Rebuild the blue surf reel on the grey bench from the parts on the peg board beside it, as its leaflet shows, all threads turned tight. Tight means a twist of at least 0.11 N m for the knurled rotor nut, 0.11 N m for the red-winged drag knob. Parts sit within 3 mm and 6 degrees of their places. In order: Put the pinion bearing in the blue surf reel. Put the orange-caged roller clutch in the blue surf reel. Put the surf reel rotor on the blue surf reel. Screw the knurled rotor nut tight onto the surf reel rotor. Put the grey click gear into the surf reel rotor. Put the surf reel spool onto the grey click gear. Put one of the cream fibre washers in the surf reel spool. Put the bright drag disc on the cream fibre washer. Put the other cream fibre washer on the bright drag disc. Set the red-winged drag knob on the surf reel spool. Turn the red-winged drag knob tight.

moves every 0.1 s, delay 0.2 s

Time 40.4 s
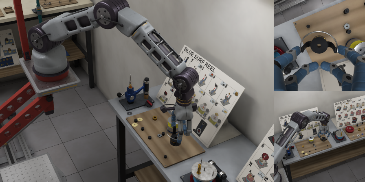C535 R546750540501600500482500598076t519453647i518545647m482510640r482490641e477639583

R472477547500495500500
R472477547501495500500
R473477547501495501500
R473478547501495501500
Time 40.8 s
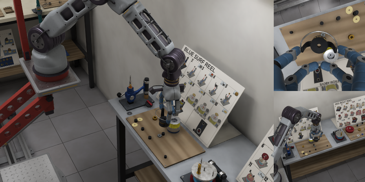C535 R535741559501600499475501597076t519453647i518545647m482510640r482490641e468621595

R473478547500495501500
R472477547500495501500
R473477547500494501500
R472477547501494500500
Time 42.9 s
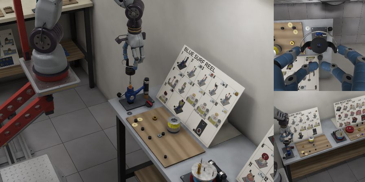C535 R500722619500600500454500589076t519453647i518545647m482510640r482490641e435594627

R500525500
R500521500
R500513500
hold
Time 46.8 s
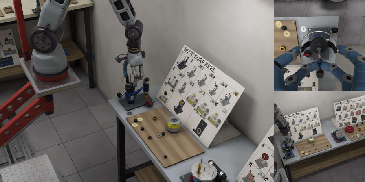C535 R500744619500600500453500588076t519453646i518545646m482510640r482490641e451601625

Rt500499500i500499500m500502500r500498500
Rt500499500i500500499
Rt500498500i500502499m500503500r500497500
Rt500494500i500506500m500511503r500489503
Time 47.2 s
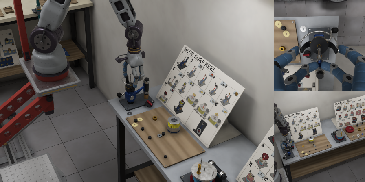C535 R500744619500600500453500588080t519451646i518548647m482511640r482489641e451601625

R500499500t500492500i500509500m500521505r500479505
R500498500t500491500i500510500m500527505r500473505
R500490500t500495500i500506500m500525503r500475503
R501481500t500498500i500502500m500521501r500480501
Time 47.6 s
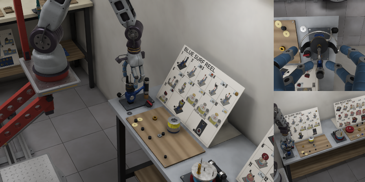C535 R500744619500600500453500588097t519443647i518556647m482530645r482470645e451601625

R500475500t500501500i500499500r500487500
R500476500t500502500i500497500m500508500r500492500
R500484500t500503500i500497500
Rt500503500i500497500
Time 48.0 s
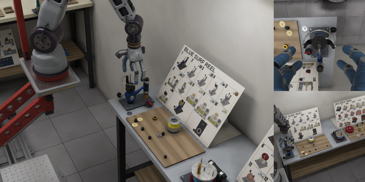C535 R500735619501600500453500588099t519442647i518557647m482550646r482450647e444598626

Rt500503500i500497500
Rt500503500i500497500
Rt500503500i500497500
R501494499t500504500i500497500m500496500r500503500
R501483499500501500500t500506500i500495500m500493500r500507500
R506478493500503500500t500509500i500492500m500490500r500510500
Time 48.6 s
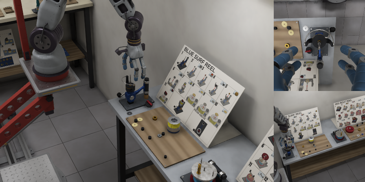C535 R500734619500600500453500588090t519447647i518553647m482552646r482448647e442597626

R515482484500507500500t500510500i500490500m500489500r500511500
R522496476500510501500t500508500i500489500m500488500r500511500
R524512474500511501500t500506500i500488500m500488500r500512500
R524524474500511500500t500505500i500488500m500488500r500512500
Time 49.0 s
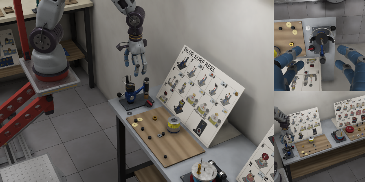C535 R504727615500600500459500591070t519458647i518544647m482541646r482459647e441597625

R524527474500510499500t500507500i500488500m500488500r500512500
R523527474500510500500t500509500i500489500m500495500r500505500
R523527474500511500500t500510500i500495500m500495500r500505500
R523528474499511500500i500495500m500498500
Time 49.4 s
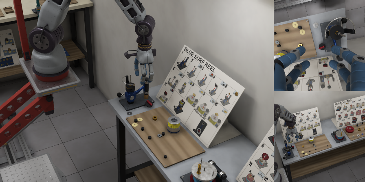C535 R514735604500600500473500596048t519465647i518530647m482526647r482473647e454604618

R523528474499510499500t500505499i500491498m500490498r500511498
R522529476499510499500t500501500i500499500m500499500r500501500
R520531478500509499500t500501500i500499500m500499500r500501500
R517534482500508500500t500508498i500491497m500492497r500508497
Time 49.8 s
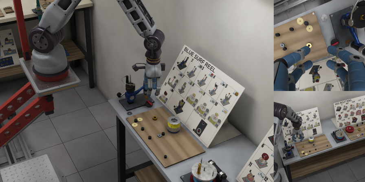C535 R523747594500600500487500599031t519474646i518521646m482520646r482480646e466614611

R512537486500506500500t500501500i500501500m500502500r500498500
R508535491t500500501i500503501m500504501
R504528496499502499500
R501518499
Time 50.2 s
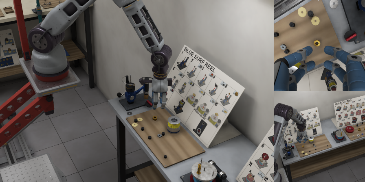C535 R529761587499600500498500600025t519478646i518519645m482519645r482481645e476625605

hold
hold
hold
R500500500
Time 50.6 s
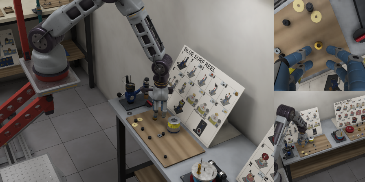C535 R530767586500600500499500600031t519476647i518523647m482523646r482477646e479627604

R500501499
R500509499
R500516499
R500519500
R500515500501500500500
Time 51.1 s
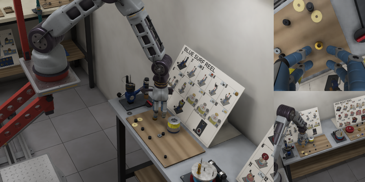C535 R530769586500600500499500600031t519476647i518523647m482523646r482477646e480629603

R500509500
hold
hold
Rt500502500i500498500m500499500r500501500
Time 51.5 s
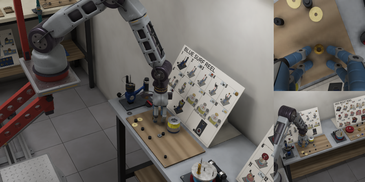C535 R530774586500600500499500600030t519477647i518523647m482523646r482477646e482632602

Rt500505500i500495500m500495500r500504500
hold
Rt500505500i500495500m500495500r500504500
Rt500505500i500495500m500495500r500504500
Rt500505500i500495500m500495500r500504500
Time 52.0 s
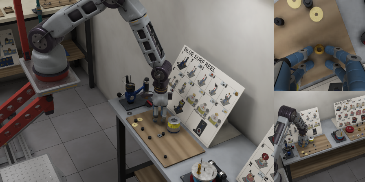C535 R530774586500600500499500600022t519481647i518518647m482519646r482481646e482632602

Rt500501500i500499500m500495500r500504500
R500501500500500500500i500500499m500495500r500504500
Rm500495500r500504500
Rm500495500r500504500
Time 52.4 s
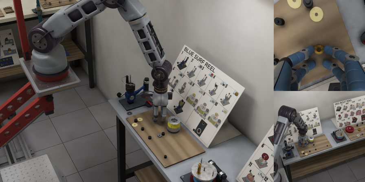C535 R530774586500600500499500600020t519482647i518518647m482513647r482485646e482632602

Rm500495500r500504500
Ri500500501m500495500r500504500
Rm500495500r500504500
Rr500504500
